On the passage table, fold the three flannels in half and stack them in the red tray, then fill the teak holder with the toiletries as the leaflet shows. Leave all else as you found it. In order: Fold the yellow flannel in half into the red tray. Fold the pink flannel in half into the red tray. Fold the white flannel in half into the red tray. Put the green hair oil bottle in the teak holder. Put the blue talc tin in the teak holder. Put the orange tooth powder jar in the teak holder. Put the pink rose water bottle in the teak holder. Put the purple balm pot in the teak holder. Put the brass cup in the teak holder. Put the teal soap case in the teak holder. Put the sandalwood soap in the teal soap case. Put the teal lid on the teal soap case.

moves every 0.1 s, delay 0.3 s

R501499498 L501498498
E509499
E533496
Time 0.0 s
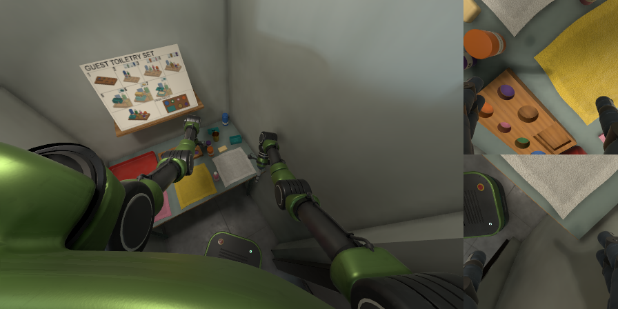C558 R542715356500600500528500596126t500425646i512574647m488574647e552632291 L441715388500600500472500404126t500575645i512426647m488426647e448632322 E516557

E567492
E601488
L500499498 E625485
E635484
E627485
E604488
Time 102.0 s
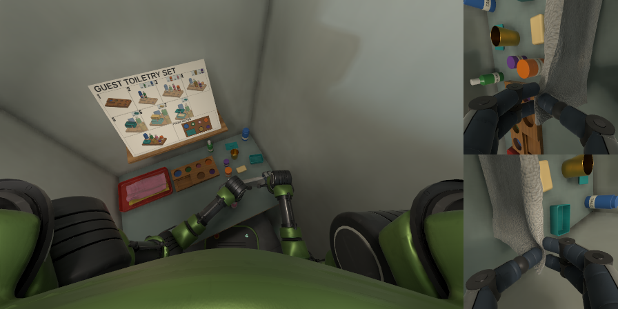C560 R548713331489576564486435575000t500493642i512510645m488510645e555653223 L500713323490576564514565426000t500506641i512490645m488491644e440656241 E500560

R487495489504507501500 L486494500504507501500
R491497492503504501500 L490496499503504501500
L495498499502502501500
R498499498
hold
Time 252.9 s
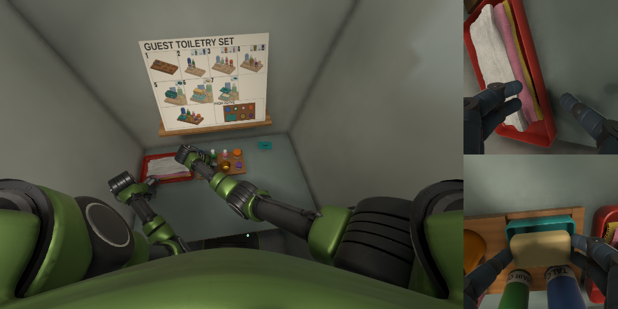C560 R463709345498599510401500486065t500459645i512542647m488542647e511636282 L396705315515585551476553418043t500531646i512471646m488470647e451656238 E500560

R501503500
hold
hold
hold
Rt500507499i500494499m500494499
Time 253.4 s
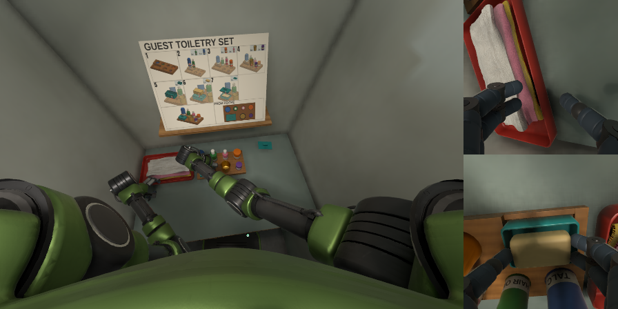C560 R463713346498599510401500486065t500459645i512542647m488542647e510635283 L396705315515585551476553418043t500531646i512471646m488470647e451656238 E500560

Rt500502500i500498500m500498500
Rt500499500i500501500m500501500
Rt500498500i500502500m500502500
Rt500497500i500503500m500503500
Rt500497500i500503500m500503500
R501500499t500497500i500502500m500502500
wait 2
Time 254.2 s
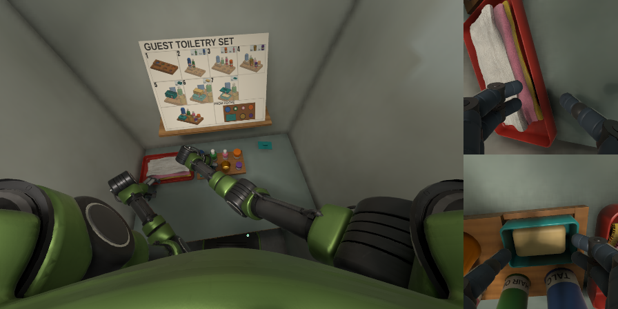C560 R463713346498599510401499486070t500457645i512544647m488544647e510635283 L396705315515585551476553418043t500531646i512471646m488470647e451656238 E500560

hold
R501496498
R501493496
R502491494
R502491492
R506493485502500500500
R509495478503500500500
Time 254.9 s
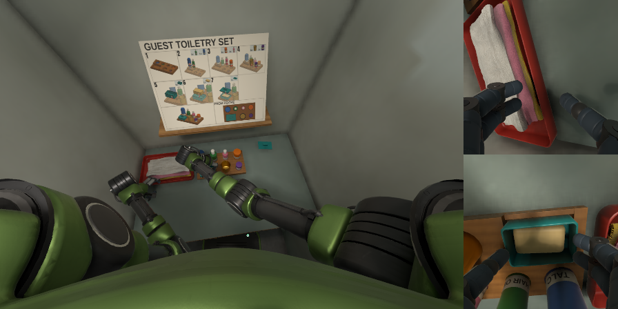C560 R463712345498599510401499486074t500454645i512545647m488545647e510635283 L396705315515585551476553418043t500531646i512471646m488470647e451656238 E500560

R514497469505500500500
R517498466505500501500
R516499468505500501500
R513499475504501501500
R507500485
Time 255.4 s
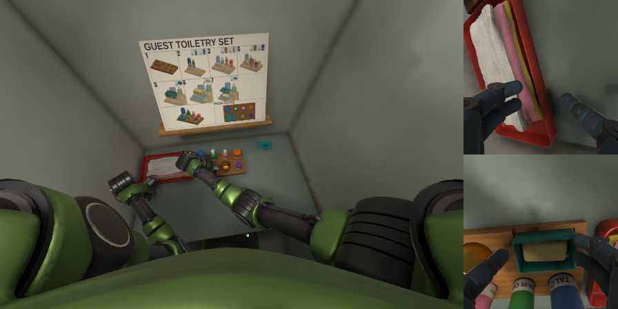C560 R466709337498599514401500486074t500454645i512545647m488545647e516642275 L396705315515585551476553418043t500531646i512471646m488470647e451656238 E500560

R504500493501500500500
hold
hold
hold
Rt500499500
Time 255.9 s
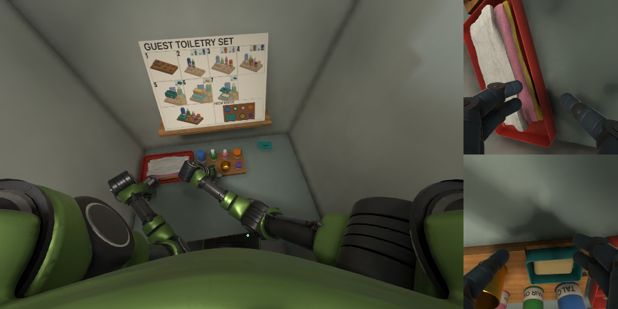C560 R469709330497598519401500486074t500454645i512545647m488545647e524648267 L396705315515585551476553419043t500531646i512471646m488470647e450656239 E500560

Rt500495501i500504501m500504501
Rt500486503i500514502m500514502
Rt500478501i500518501m500518501
Rt500479500i500523499m500523499
Rt500485498i500517498
Ri500510498m500510498
Rt500497499
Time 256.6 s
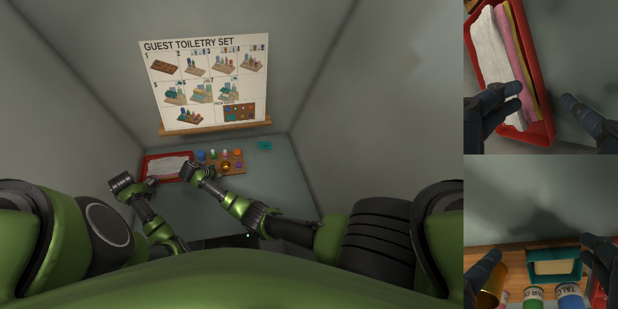C560 R470709330497598519401500486100t500440648i512557649m488557649e524648266 L396705315515585551476553419043t500531646i512471646m488470647e451656239 E500560

hold
Rt500501500i500499500m500499500
R504499500t500504501i500497501m500497501
R509499500t500503500i500497500m500497500
R517500501501501500500t500501500i500498500m500498500
R524500501t500504501i500496501m500496501
R532500502t500503499i500496499m500496499
